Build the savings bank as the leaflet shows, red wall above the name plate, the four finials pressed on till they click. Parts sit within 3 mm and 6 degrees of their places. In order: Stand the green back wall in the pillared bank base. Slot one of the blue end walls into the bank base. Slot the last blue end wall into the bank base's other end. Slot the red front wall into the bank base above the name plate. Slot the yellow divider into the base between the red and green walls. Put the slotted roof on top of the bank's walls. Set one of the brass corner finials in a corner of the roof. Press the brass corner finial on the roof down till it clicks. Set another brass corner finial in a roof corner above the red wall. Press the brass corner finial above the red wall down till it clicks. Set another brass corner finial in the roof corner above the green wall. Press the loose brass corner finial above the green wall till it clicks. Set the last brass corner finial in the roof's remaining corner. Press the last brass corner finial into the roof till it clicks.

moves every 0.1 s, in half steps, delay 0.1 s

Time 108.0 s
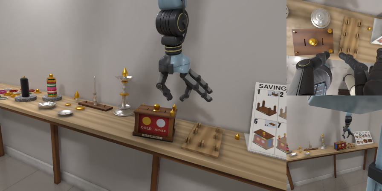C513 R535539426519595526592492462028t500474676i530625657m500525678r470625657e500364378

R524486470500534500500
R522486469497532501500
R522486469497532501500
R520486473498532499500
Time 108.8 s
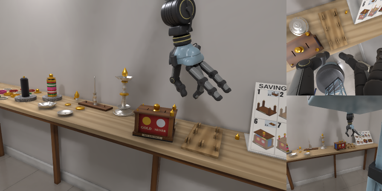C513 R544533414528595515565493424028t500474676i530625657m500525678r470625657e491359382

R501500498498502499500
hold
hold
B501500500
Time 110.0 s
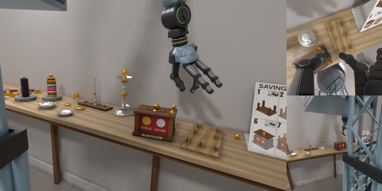C513 R547533440529595513563492422028t500474676i530625657m500525678r470625657e491359410

B544500501
B532500501
B518500500
hold
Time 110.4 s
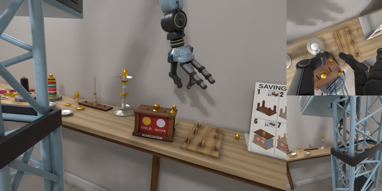C513 R549533460529595513563492423028t500474676i530625657m500525678r470625657e493359429

hold
hold
hold
hold
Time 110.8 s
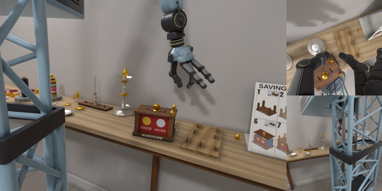C513 R549532460529595513563492422028t500474676i530625657m500525678r470625657e493359431

R500498500
hold
hold
hold
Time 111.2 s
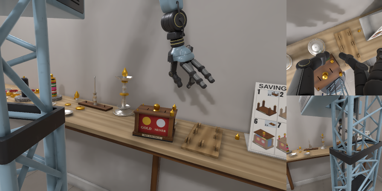C513 R549532461529595513563492422028t500474676i530625657m500525678r470625657e493359431

R518510495501510498500
R538520489502520497500
R552530486502528497500
R563534484503534495500
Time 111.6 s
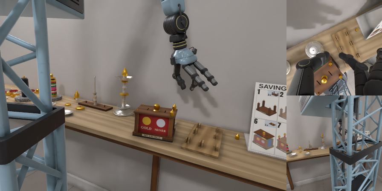C513 R556536459532594510552492415028t500473676i530625657m500525678r470625657e495364434

R565536481503536492500
R565536481503536492500
R564536482502536494500
R566538483500536493500
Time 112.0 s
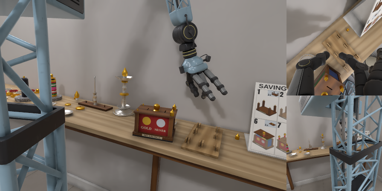C513 R569543455537593504530492405028t500473676i530625657m500525678r470625657e496372439

R566538483501536491500
R564536482501536491500
R565536481498534492500
R566538483498534492500
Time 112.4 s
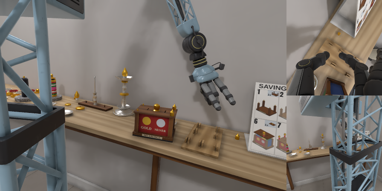C513 R583552451541591494503492400028t500473676i530625657m500525678r470625657e495388450

R566538486498536492500
R566538483498536492500e477618547
R565540485498534492500e486616532
R563542484498534492500e493622522
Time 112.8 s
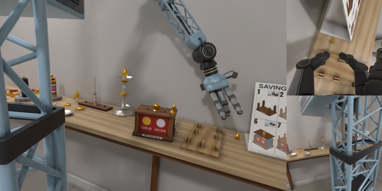C513 R598560447541589482476492403028t500473676i530625657m500525678r470625657e489411462

R560544484497532493500
R556548487497530493500
R543546490497524493500
R526542493499518494500
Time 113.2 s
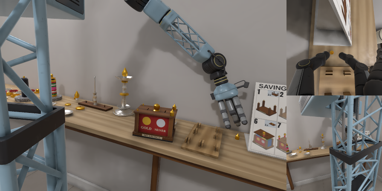C513 R611572444539587469451491413028t500473676i530625657m500525678r470625657e490443463

R511530498
R504522498
R501510498
R500504500500500500500
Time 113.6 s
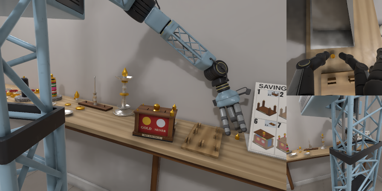C513 R613577443539586468448492415028t500473676i530625657m500525678r470625657e491450462

hold
hold
R497508501t500502500m500498500
R495518504t500503499i500499501m500495499r500499501
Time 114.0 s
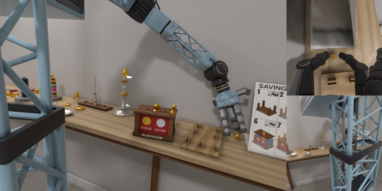C513 R613577443539586468447492415028t500473676i530625657m500525678r470625657e491450462

R495528504t500507498i500496504m500489497r500496504
R496532502t500501500i500500501m500499500r500499500
R497528501
R500520500r500503497
